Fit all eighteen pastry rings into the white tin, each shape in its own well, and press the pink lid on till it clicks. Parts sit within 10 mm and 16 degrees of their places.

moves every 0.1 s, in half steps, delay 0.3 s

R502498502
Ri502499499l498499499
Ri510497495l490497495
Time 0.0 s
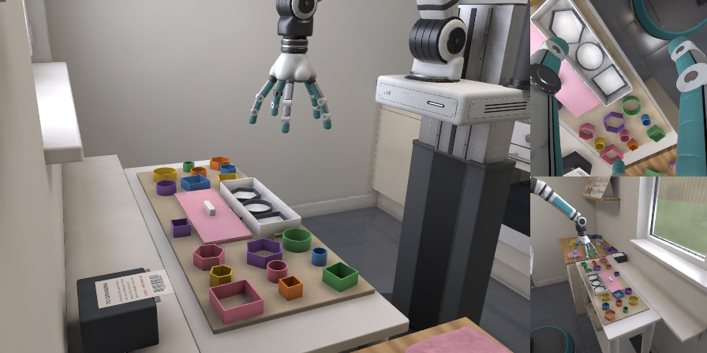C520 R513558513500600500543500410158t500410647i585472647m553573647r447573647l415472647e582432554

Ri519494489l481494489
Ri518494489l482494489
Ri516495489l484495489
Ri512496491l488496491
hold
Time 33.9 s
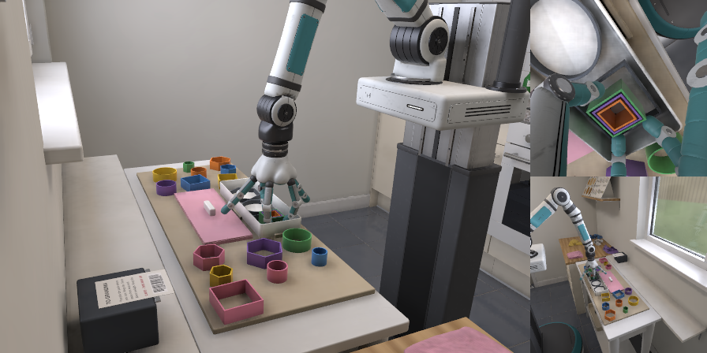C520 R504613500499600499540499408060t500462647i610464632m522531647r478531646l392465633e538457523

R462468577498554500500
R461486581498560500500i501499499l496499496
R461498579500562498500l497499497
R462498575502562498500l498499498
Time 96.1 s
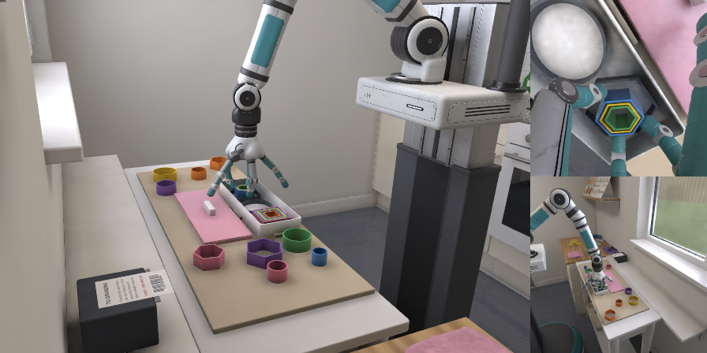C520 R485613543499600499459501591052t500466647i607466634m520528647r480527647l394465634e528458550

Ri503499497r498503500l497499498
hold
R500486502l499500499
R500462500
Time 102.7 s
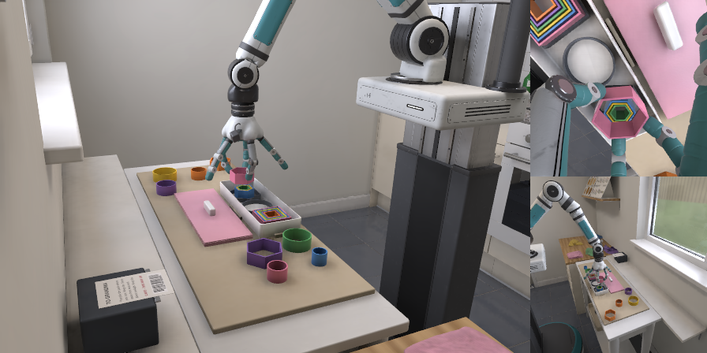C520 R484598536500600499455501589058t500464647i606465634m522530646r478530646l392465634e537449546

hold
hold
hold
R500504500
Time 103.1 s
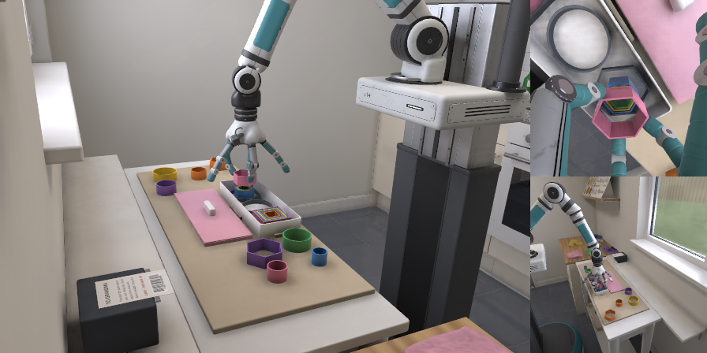C520 R485603543500600500459500591058t500464647i606465634m522530646r478530646l394465634e534451551

R498512498498502498500
R498514498
R500512502
R502514502
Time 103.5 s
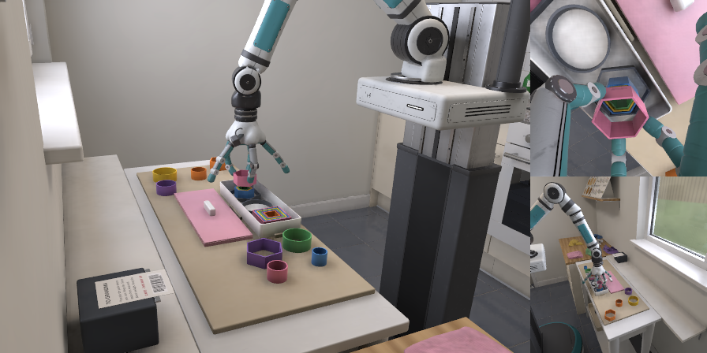C520 R485604543500600500459500591058t500464647i606465634m522530646r478530646l393465634e534451550

R502516502
R500516500
R500516500500498502500
R502518500
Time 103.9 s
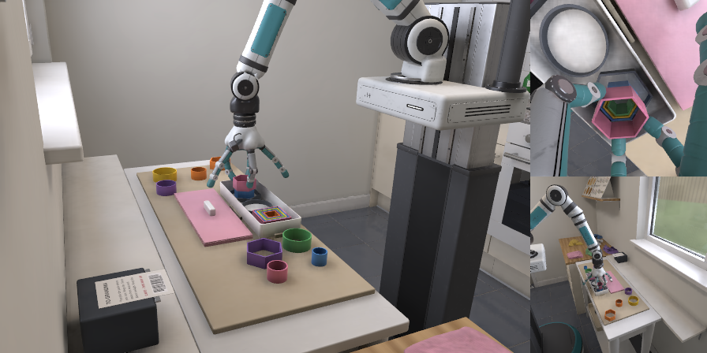C520 R485607543501600499460501592058t500464647i606465634m522530646r478530646l393465634e531454550

R502520502
R502516502
R502510502
hold
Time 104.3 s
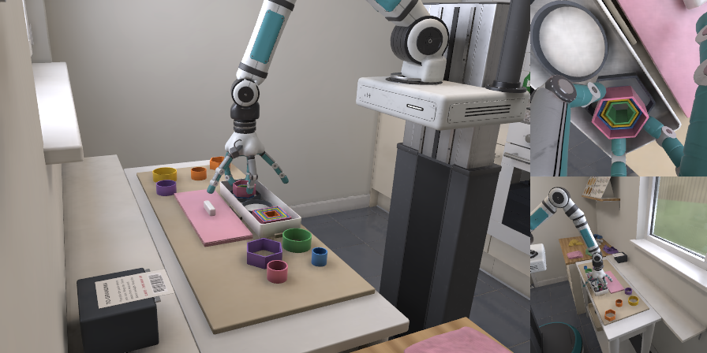C520 R485611543500600499459501591058t500464647i606465634m522530646r478530646l393465634e529457550

hold
R502498500
hold
Rm500499500r501499500
Rt500501500m500499500r500499500
Rt500499500m500501500r499500500
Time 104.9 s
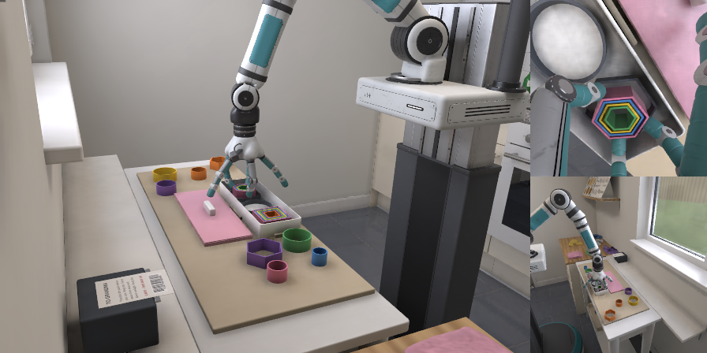C520 R484613543500600499459501591058t500464647i606465634m522530646r478530646l393465634e527458550

Rm500501500r499500500
Rt500499500m501501500r499501500
Rt500499500m501501500r499502500
Rt500497500m502503500r498503500
Rt500493500i502499499m504506500r496505500l498499499
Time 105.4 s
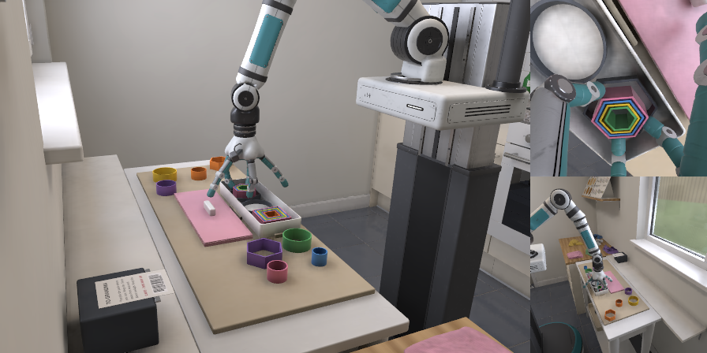C520 R484613543500600499459501591061t500462647i606465634m522531646r477531647l393465634e527458550

Rt500491500i504499497m505507500r496506500l496499497
Ri504499497m504505500l496499497
Ri504499497m502502500l497499497
Rl497499498
R502494502
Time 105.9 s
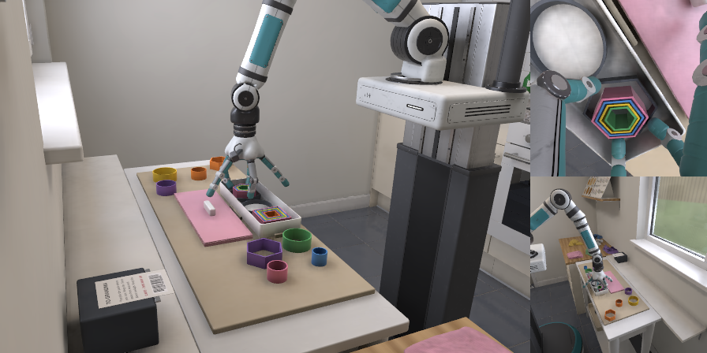C520 R484613543500600499459501591075t500454647i609465632m527537646r473536647l391464632e527458550

R502472502
R499450508500502500500
R488444537500508500500
R475454571500512500500
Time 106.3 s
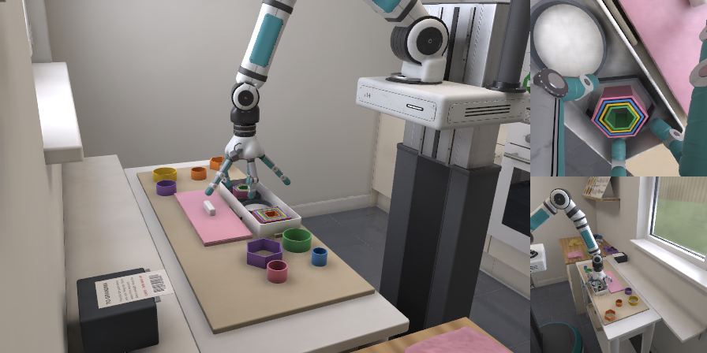C520 R485612543500600499459501591079t500452647i613463629m528538646r472538647l387463629e527458550

R467474592500516500500
R464490600500520500500
R464498600500522498500
R462498599502524500500
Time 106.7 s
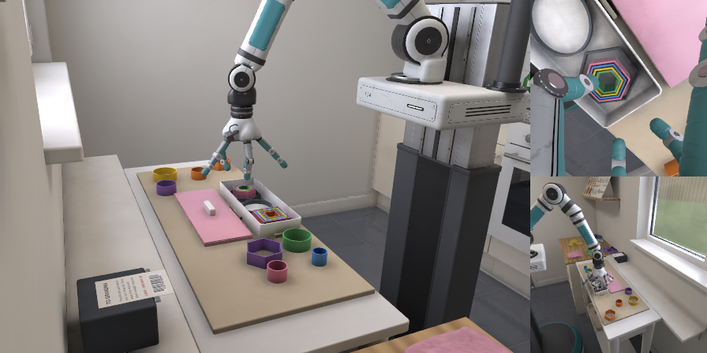C520 R481602553500600499465501594079t500452647i613464630m528538646r472538647l387463629e533452555

R464500600502524500500
R466498600502524500500
R466498600502522500500
R464498600502522502500
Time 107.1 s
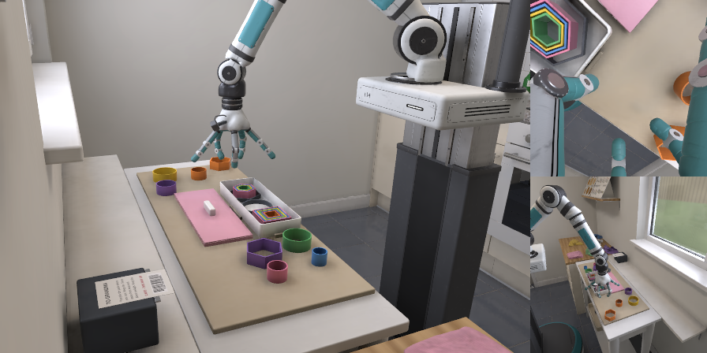C520 R473602575500600499482501598079t500452647i613464630m528538646r472538647l387463629e530455567

R467504594502518502500
R471508584502514500500
R478516561502510500500
R489520535
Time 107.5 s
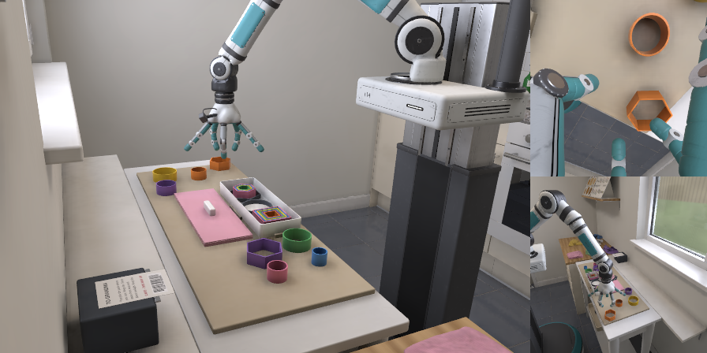C520 R465602597500600499498501600079t500452647i613464630m528538646r472538647l387463629e528460578

R496514514
hold
hold
hold
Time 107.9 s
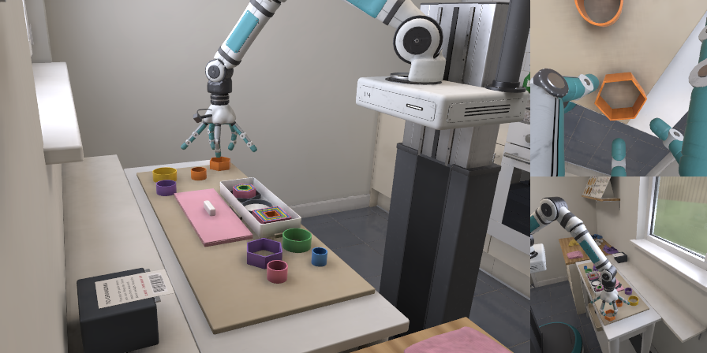C520 R461606608500600500504500600079t500452647i613464630m528538646r472538647l387463629e525467585

hold
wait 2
R503496496
hold
hold
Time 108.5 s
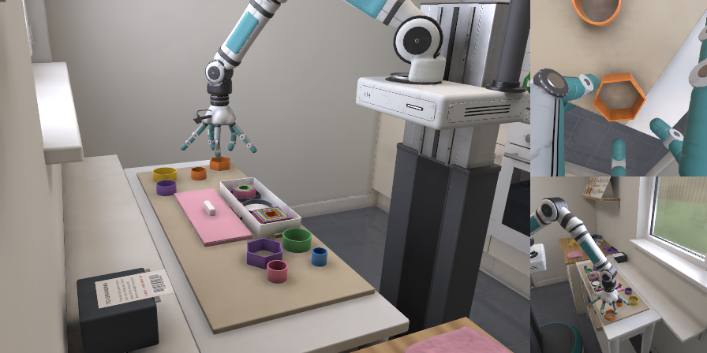C520 R461606608500600500504500600079t500452647i613464630m528538646r472538647l387463629e525467585

hold
R502516498
R502534498
R500540498
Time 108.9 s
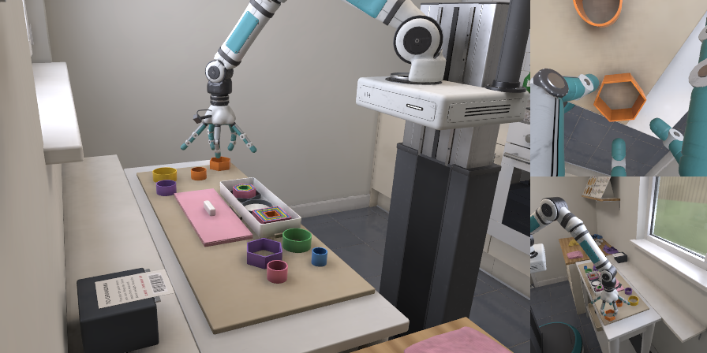C520 R461606608500600500504500600079t500452647i613464630m528538646r472538647l387463629e525467585

R500534498
R502520498500502500500
hold
R502498500500500500500
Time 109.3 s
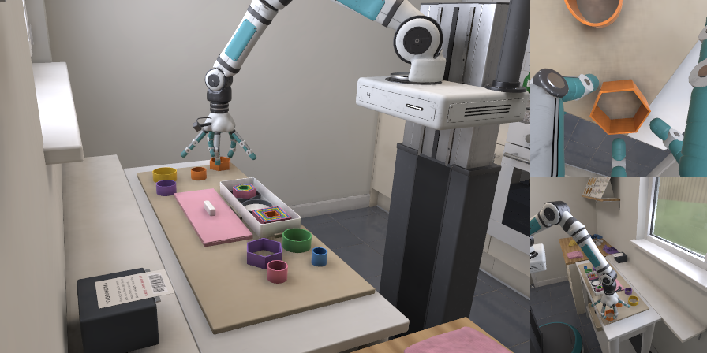C520 R461612608500600500504500600079t500452647i613464630m528538646r472538647l387463629e523471586

hold
Rt500503499m499499500r501498499
Rt500506499m497496500r503496499
Rr503496500
Rt500504500m497496500
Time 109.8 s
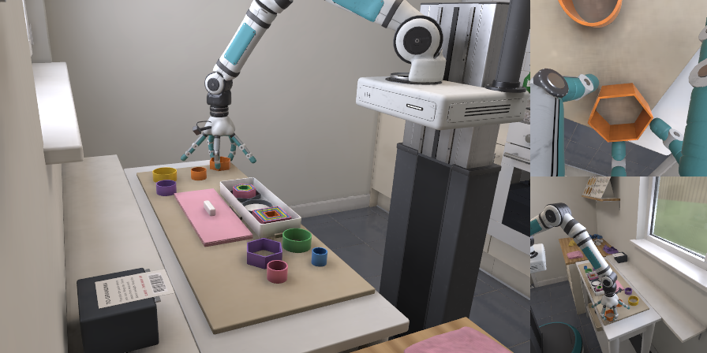C520 R461615608501600500505500600079t500452647i613464630m528538646r472538647l387463629e522473586

Rt500504500m497496500r502497500
Rt500504500m497496500r503496500
Rt500500501m500499500r500499500
Rt500501500i499500501m499499500r501499500l502501502
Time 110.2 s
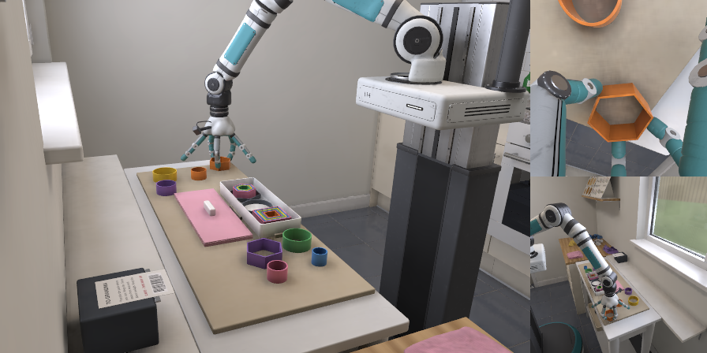C520 R461615608500600500505500600069t500458646i613464630m525535646r475534646l387463629e522473586

R502492498i498501502l504501503
R502468498t500502499l504501504
R505442497i498501502l503501503
R511424479500494500500l502501502
R519422454500488500500l500501500
R530448424500484500500l499500499
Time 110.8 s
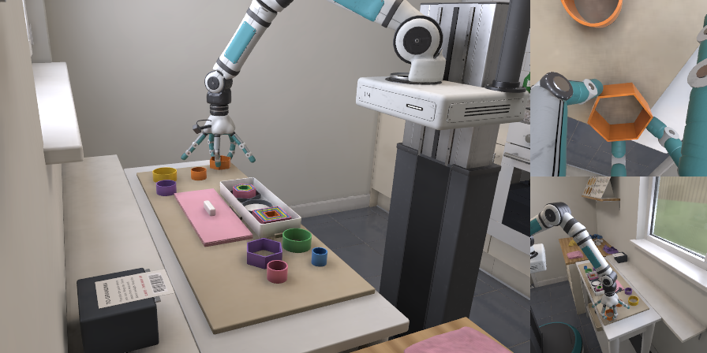C520 R461612608501600500505500600067t500459647i611464631m524534647r476534647l390464632e523472586

R539480403500480500500l501500500
R543496395498476500500
R541498395498476500500
R543498395500476500500
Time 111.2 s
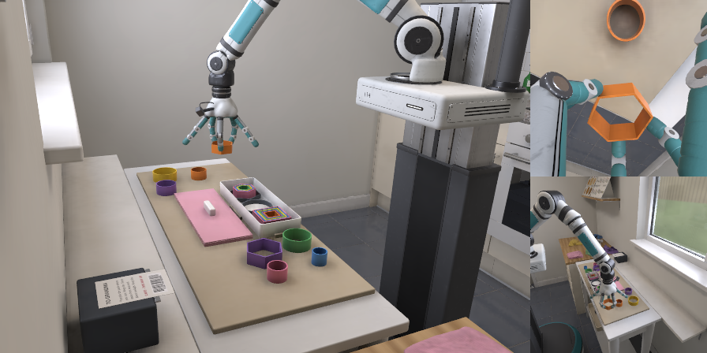C520 R464598598500600500497500600067t500459647i610465632m524534647r476534647l391465633e529459579

R543498395500476500500
R543498395498476500500
R541498395498478500500
R540502401500480500500
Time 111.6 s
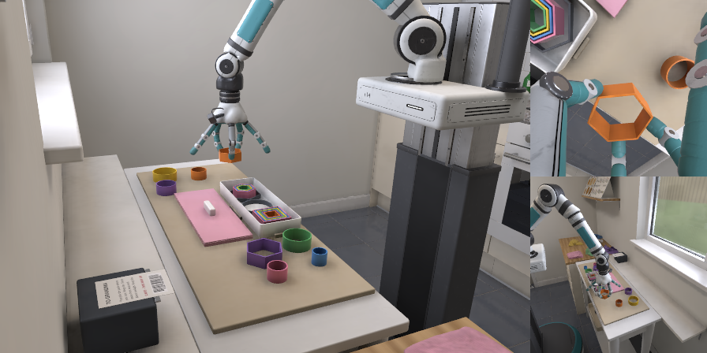C520 R473598575500600500479500598067t500459647i610465632m524534647r476534647l393465634e532453568

R536508411500484500500
R528520438
R516526464498498500500
R506518487
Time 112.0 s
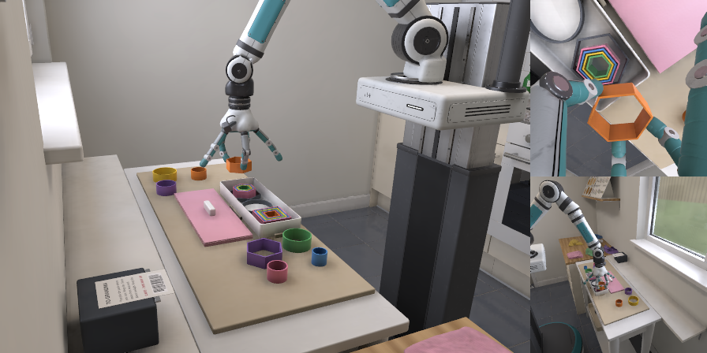C520 R481598553500600501463499593067t500459647i610465632m524534647r476534647l393465634e535449556

hold
R502500502
hold
hold
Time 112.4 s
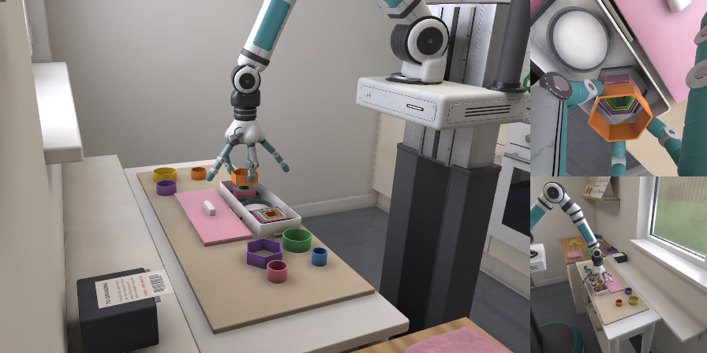C520 R485602543500600501460499591067t500459647i610465632m524534647r476534647l393465634e534451550

hold
hold
R499498504
hold
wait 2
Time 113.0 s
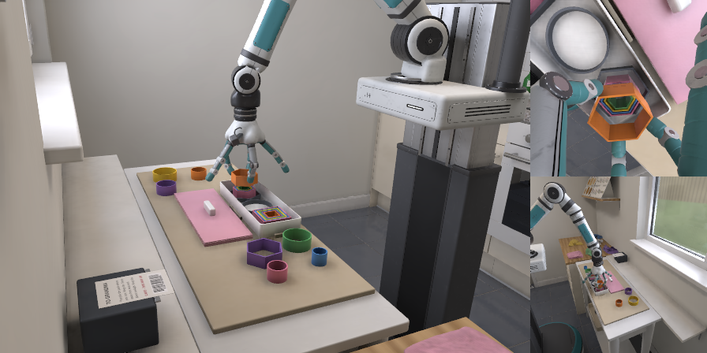C520 R485603543500600500460500592067t500459647i610465632m524534647r476534647l393465634e534451550

R502506500
R502514498
R502516498
R502514500
R502514502
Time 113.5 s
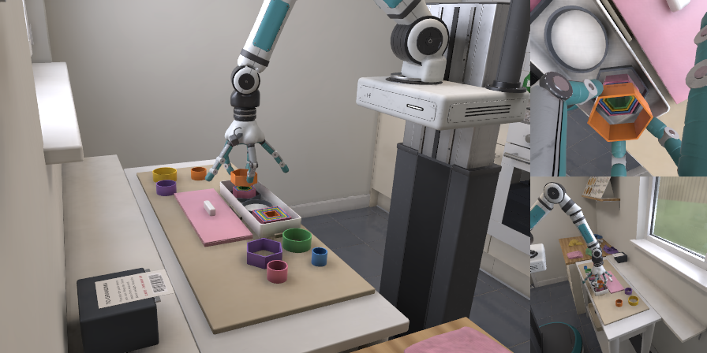C520 R484603543500600500460500592067t500459647i610465632m524534647r476534647l393465634e533451550

R502516502
R502516500
R502516500
R502518500
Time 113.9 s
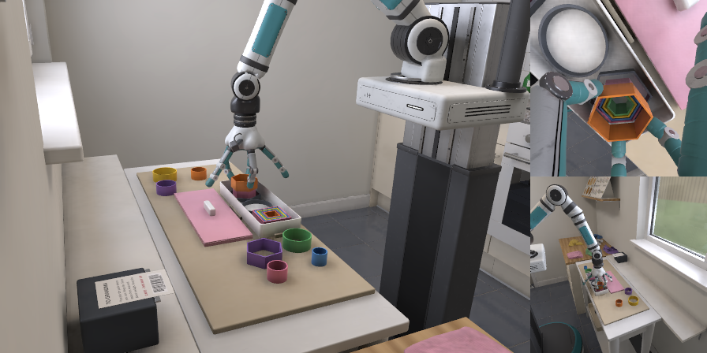C520 R485607543500600500460500592067t500459647i610465632m524534647r476534647l393465634e531454550

R500518502
R500514502
R502510500
R502504500
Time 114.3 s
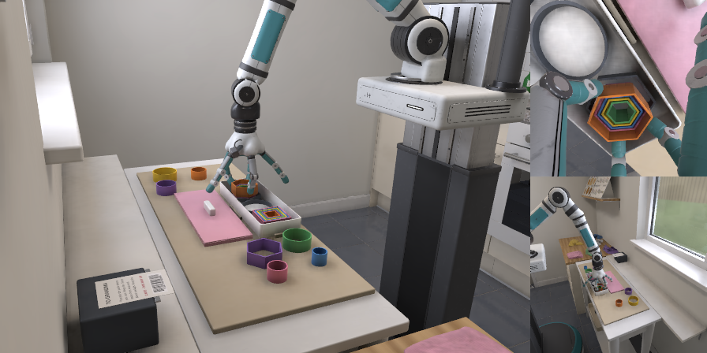C520 R485611543500600500460500592067t500459647i610465632m524534647r476534647l393465634e529457550

hold
hold
Rt500501500m500499500r500499500
Rt500501500m500500501r500499500
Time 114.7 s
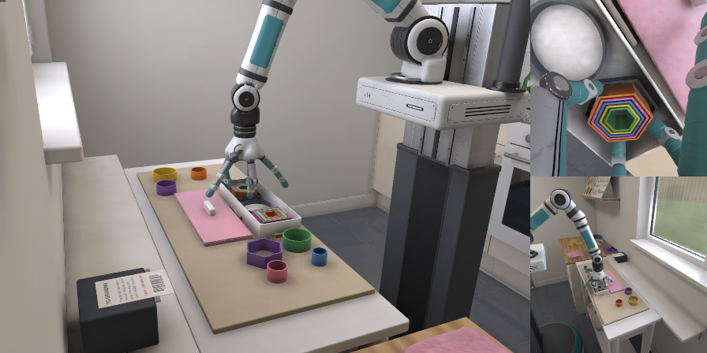C520 R484614543500600500460500592067t500459647i610465632m524534647r476534647l393465634e527459549

Rt500499500m500501500r500501500
Rm500501500r499501500
Rt500498500m501501500r499502500
Rm501502500
Rt500495500i501500499m503504500r497504500l499500499
Rt500494500i502499498m504505500r496505500l496499497
hold
Ri503499497l496499497
Rm501501499
Ri503499497l498499498
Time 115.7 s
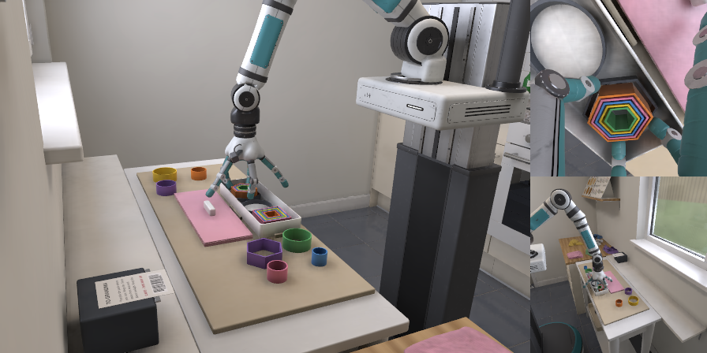C520 R484614543500600500460500592077t500453647i610465632m527538647r472538647l392465633e527459549

R502484500
R502458500
R505442481500494500500
R513446445500486500500
R519462414500480498500
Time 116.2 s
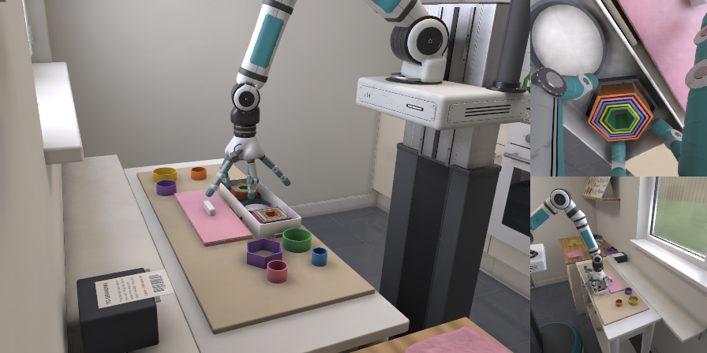C520 R484613543500600500460500592082t500451647i611464631m529540646r471540647l388463629e528458549

R522482398500478498500
R523496394500476500500
R522500396500472500500
R522498396498470500500
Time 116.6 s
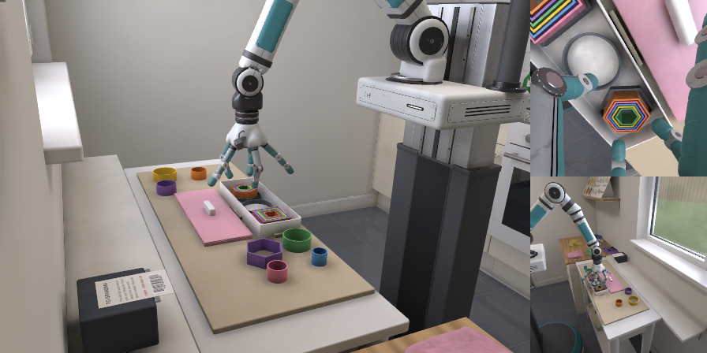C520 R486603535500600500453500589083t500451647i611464631m529540646r471540647l387463629e535451544

R522498396498470500500
R522498396498470500500
R522498396498470500500
R522498396498472500500
